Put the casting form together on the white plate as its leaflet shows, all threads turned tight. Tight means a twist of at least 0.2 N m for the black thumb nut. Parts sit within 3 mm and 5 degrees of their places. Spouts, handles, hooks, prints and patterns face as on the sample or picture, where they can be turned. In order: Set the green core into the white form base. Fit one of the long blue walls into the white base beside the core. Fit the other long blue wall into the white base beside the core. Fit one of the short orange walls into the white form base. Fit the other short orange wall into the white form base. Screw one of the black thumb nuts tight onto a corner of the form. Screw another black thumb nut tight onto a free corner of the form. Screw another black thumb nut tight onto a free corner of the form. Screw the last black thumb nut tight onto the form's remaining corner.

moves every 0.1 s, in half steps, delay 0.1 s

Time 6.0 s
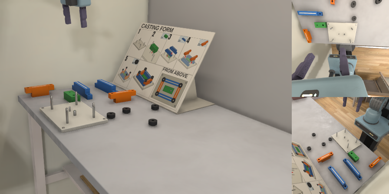C519 R452525488505599513575505434072e389452431

hold
R499506504500496498500
R498514510502490499483
R492530523505480497500
R489548534508470494500
R484562545513460491500
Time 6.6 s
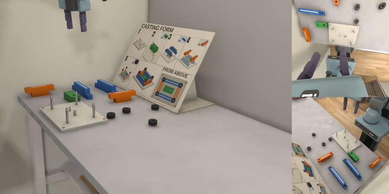C519 R451530491505598517582505443055e390452432

R483570551515454491500
R482576553515450491500
R482576555517450492500
R480572555516450494500
R478572552517450496500
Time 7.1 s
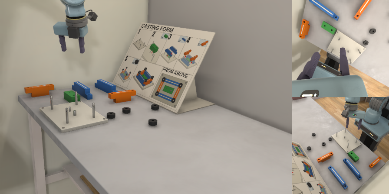C519 R446550506501595532599503485055e397455439

R478574552517452498500
R478576552516450500500
R478576554518448503500
R478574554517450504500e598560519
R477570548515454504500
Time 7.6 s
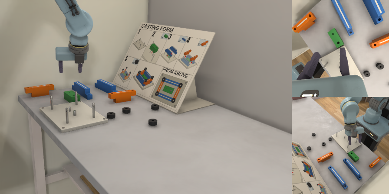C519 R439570520483588543595502533055e416465448

R481562543514460503500
R486548531512470503500
R491532518508480502500
R496516507
hold
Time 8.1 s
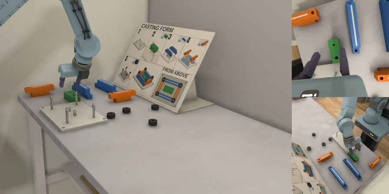C519 R435583529468583545581500558055e434480453

R500500500500500502500
hold
R500500500500500500500
hold
hold
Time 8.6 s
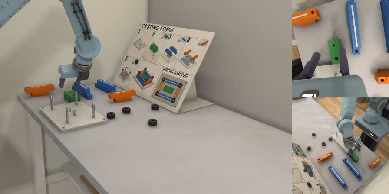C519 R435583529467583545581500559055e435481453

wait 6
R500508500
R498520500
R496532499
R496540499500498500500
R498540500
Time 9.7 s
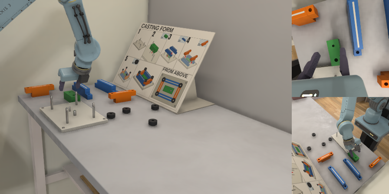C519 R435587529467583545581500558055e437484454

R499536498
R497522497
R498510500
R500504500
R500502500
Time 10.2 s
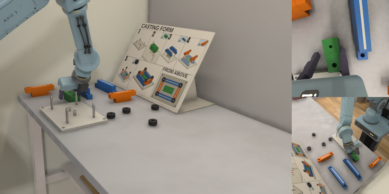C519 R434595529467583545581500559055e441489456

R500500500498500500460
R500500500498500500460
R500500500500500500460
R500500498500500500460
R500500500500500500490
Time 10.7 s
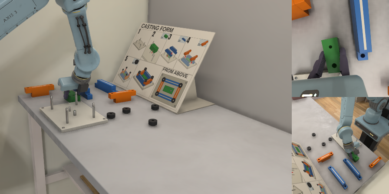C519 R434595529467583544581500559035e441489456

R500500502500500500490
R500500500500500500490
hold
hold
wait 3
R500476500
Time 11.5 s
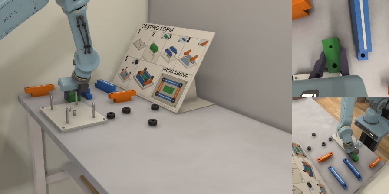C519 R434595529467583544581500559034e440489456

R500452500
R500434492
R505434481
R511444455
R516460432
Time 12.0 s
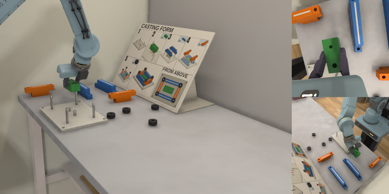C519 R435581526467584544581500559034e434479452

R521472410e499468425
R524482399500502502500
R525488395
R522494400500500500500
R517508420
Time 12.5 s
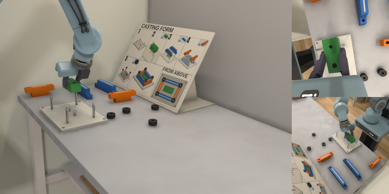C519 R441575500467583545581501558034e432471433

R513524441
R508540467
R503546486
R501540496
R500524500
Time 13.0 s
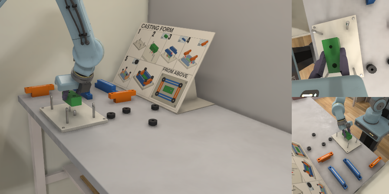C519 R444585489467583545581500559034e438475425

R500510500
R500504500
hold
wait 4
R500502500
R500504500498502500500
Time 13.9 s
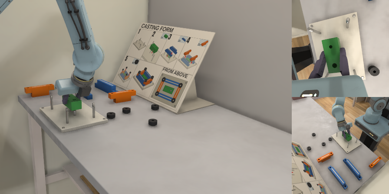C519 R444586489468583545581500559034e439475425

R500508500
R500512500
R502516500
R502518500
R500518500
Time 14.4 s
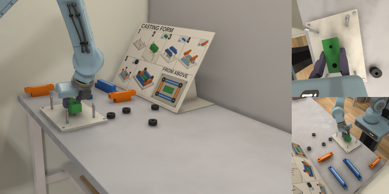C519 R444589489468584544582501558034e441477426

R500516500
R500512500
R500508500
hold
hold
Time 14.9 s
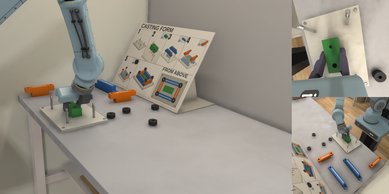C519 R444592489468584545582501558034e444480427

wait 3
R500502500500500500510
R500502500500500500506
hold
hold
R502498500
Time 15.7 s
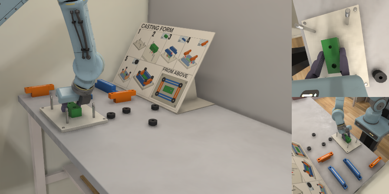C519 R444593489468583545582501558040e444480426

R504496501
R503488503
R501476502
R500464506
R498454516
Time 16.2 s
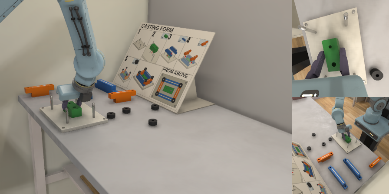C519 R444590489468584545582501558040e442478427

R496456538502500500500e475480510
R496470565504500501500
R495486585505502503500
R492498601505502503500
R493506608505500503500
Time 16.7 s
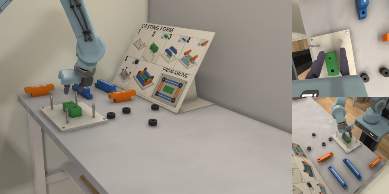C519 R443581503467582547582500557040e437475433

R492508612507500504500
R490506609507502504500
R492504610507502504500
R494506604505502503500
R494508594505502503500
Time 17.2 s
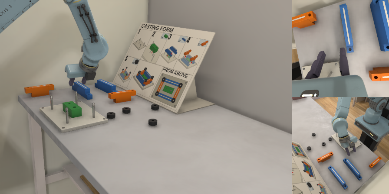C519 R441582533464578551582501557040e439485452

R494508571
R497508543504500501500
R498506522
hold
hold
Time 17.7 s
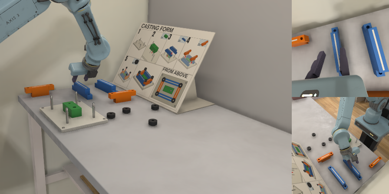C519 R439584549463576554583501556040e439492463

hold
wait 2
R500508500
R498520500
R497528497
R497526497
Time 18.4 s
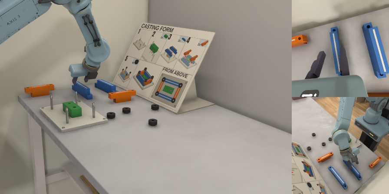C519 R439587549463576554583501556040e441494463

R499520498
R498512500
hold
hold
R500500500500500500460
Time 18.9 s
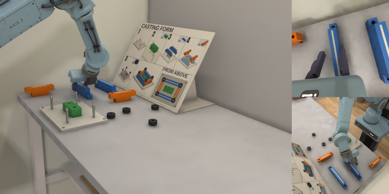C519 R438591549463575554583501556040e442496464

hold
hold
hold
hold
hold
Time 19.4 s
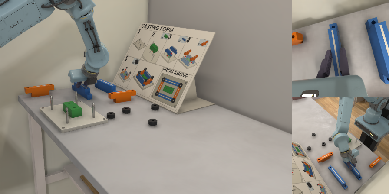C519 R438591549463575554583501556020e442496464

hold
hold
R500490500
R499476498
R498458491
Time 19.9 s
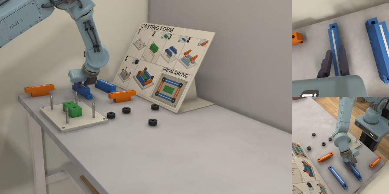C519 R438590549463575554583501556020e442496464

R499446479e487460470
R499446456
R495454433
R492464411
R491472399
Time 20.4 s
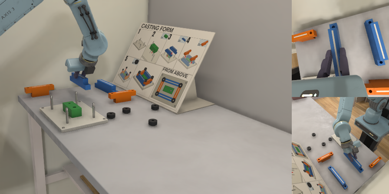C519 R438577539463576554583500556020e438484454

R493476393500498500500
R491476392
R491476392
R491476392
R493476393
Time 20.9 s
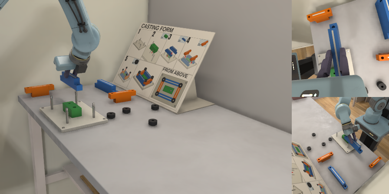C519 R436570511463576554582500557020e434472431

R492478397500498502500e465468429
R491488405
R494502420
R497518448
R499532471
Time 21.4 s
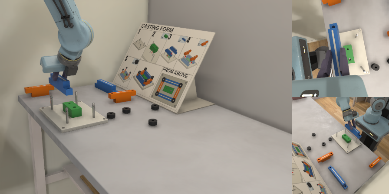C519 R434566484462576554582500557020e425464414

R499534487
R499522496
R500512500
hold
hold
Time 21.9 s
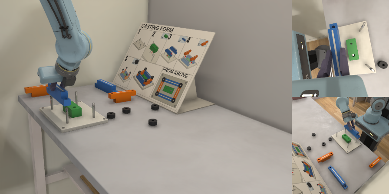C519 R434573480462576553582500557020e430467412

hold
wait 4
R500504500
R500508500
R500512498
R500516498499498498500
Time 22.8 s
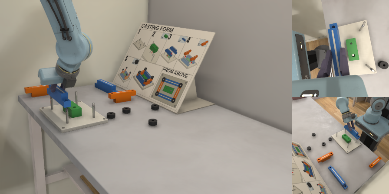C519 R434574480462576554582500557020e431468412

R500518500
R500516502500500500500
R500512500
R500510498
R500506500
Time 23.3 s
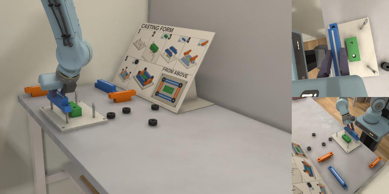C519 R434578480462576553582500558020e435471412

R500502500
hold
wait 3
R500506500
R500514500
R500524500
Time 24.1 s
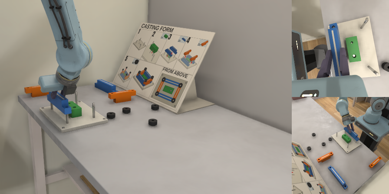C519 R434580480462576553582500558020e436472412

R500532500
R500532500
R499526498
R499516498
R500508500
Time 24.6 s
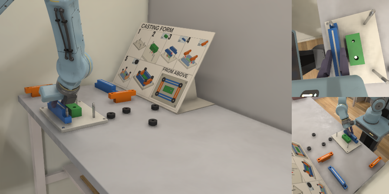C519 R434587480463576553582500558020e443478412

hold
R500502500
hold
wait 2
R500502500498500500510
R500502500498500500506
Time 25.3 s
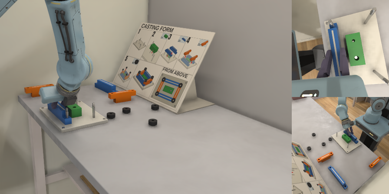C519 R434588480462576553582500558020e444479412

hold
hold
R500498500
R501496502
R503488503
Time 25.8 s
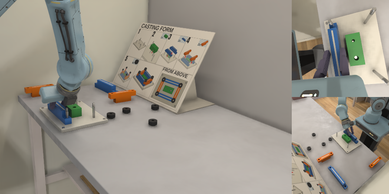C519 R434587480462576553582500558026e444479412

R503478503
R504466509
R509460523
R515466545500498498515e480484528
R526482569499498498500e499502545
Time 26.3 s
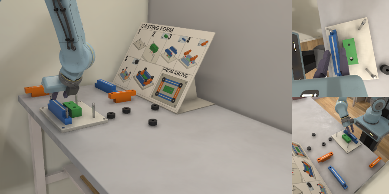C519 R435580484463576553582500558026e438473415

R533494589
R534502600498498500500
R535506604499498498500
R537510605499498498500
R539508603499498498500
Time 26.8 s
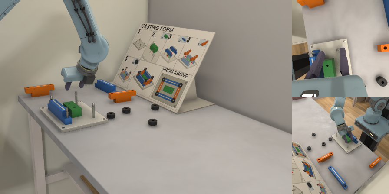C519 R444579509462578551580500560041e440477432

R538508603499498498500
R536508602499498498500
R537508605
R538508603499500498500
R538506603499498498500
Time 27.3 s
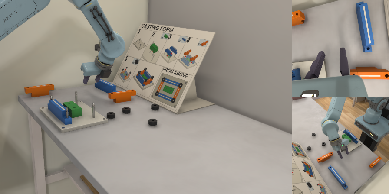C519 R454581538462579548579500561041e442489455

R534508600499498498500
R531510589499500498500
R524510566
R516508541500500500500
R510504519
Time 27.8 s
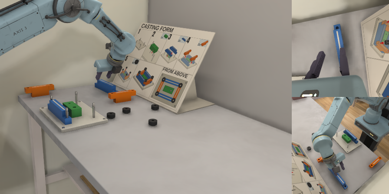C519 R462584561463581546578501562041e441506474

hold
R502502500500500498500
hold
hold
hold
R500504500
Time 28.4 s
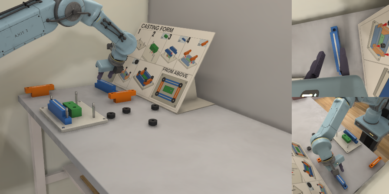C519 R463584562463581546578500562041e441509477

R500510500
R500520500
R500528500
R498530500
R499528498
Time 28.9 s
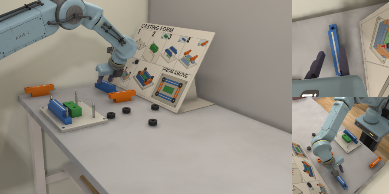C519 R463589562463581546578500562041e441511477

R499520498
R499510498
R498502500
R500500500
R500500500500500500460
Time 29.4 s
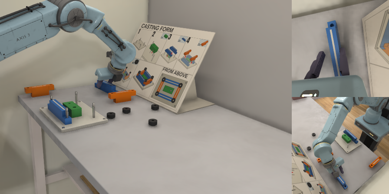C519 R462592562463581546578500562041e442513477

R500500500
hold
hold
hold
hold
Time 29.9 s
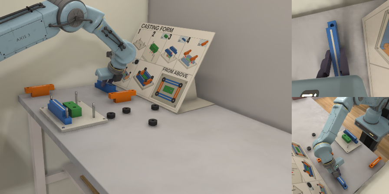C519 R462593562463581546578500562020e442513477

hold
hold
R500488500
R499476496e501484490
R497462481e502466478
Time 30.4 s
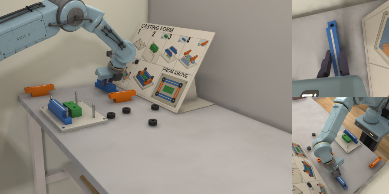C519 R462590562463581546578500562020e442512476

R495458462
R490458435500502500500
R488466412
R485472397500502502500
R484476393500502502500
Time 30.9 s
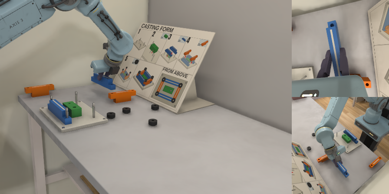C519 R460581546464581547579499561020e442498465

R482478394500502502500
R482478394500502500500
R484478393500502500500
R484478393500502502500
R484480395e480458425
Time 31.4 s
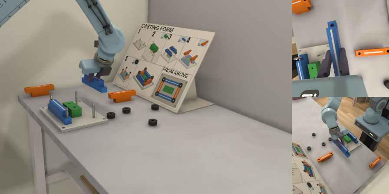C519 R456575516465580548581500559020e439480444

R485482399500502500500e477462428
R488494418e483474446
R491506440e493488463
R496514468498500501500e503500480
R497514487e508504494
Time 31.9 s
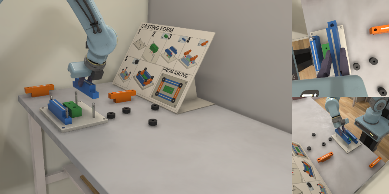C519 R452573494466580549582500558020e435472427

Re506504500
hold
R502500500
hold
hold
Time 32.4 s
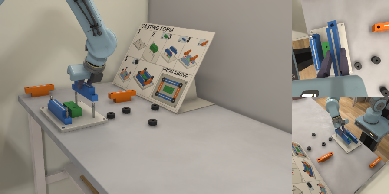C519 R452575494466581548582500558020e436473426

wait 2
R499502498
R499506498502500500500
R498508500
R500512500
R500514500
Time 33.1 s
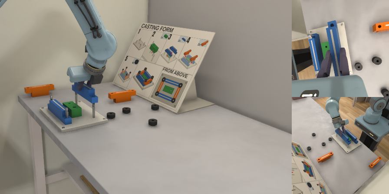C519 R452576493465580549582500558020e437473426

R500516498
R500516500
R500514500
R500510500
R500506498
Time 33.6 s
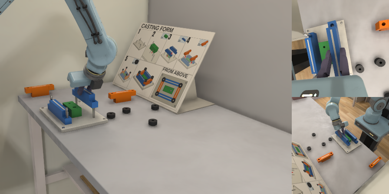C519 R452580493465580549582500558020e440476426

hold
R500500500
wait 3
R500506500
R500514500
R498524500
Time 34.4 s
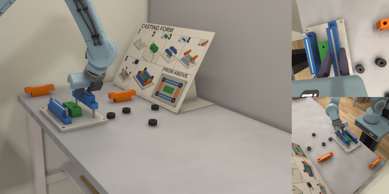C519 R452582493466580549582500558020e441477427

R498532500499500498500
R500532500
R500526502
R500516500
R500508500
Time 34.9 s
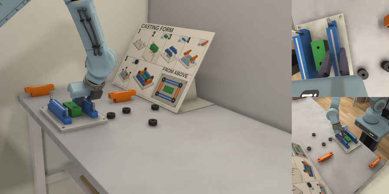C519 R452589493466581548582499558020e445481428

hold
R502502500
hold
hold
R500502500
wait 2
R500502500500500500510
R500502500500500500506
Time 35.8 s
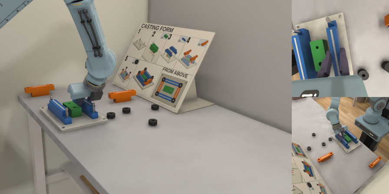C519 R452589493466581548582500558020e446482428

hold
hold
R500498502
R503496503
R504486501
